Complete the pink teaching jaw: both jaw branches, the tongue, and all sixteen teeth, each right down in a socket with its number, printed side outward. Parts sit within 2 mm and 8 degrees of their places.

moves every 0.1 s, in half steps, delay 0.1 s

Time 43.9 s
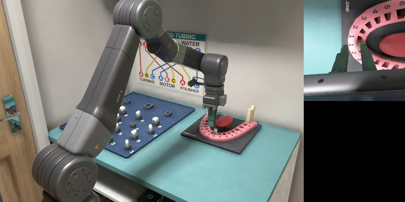C524 R550633484500600500548500588022e488525436

R384478484500508500500
R378486484500508500500
R378492484500506500500
R378496481500506500500
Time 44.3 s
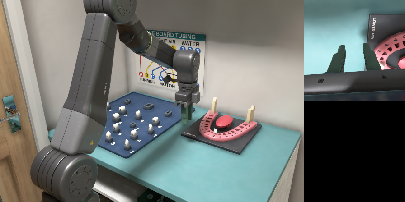C524 R527630481501600500552500585032e476517430

R378502481500506503500
R378506481500506503500
R379510483500508500500
R379514483500508500500
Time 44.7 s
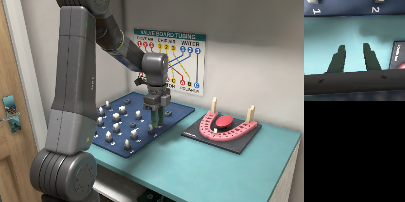C524 R497631477501600500557500582032e458510421

R387520483500506503500
R400528486500506503500
R427532489
R459530494
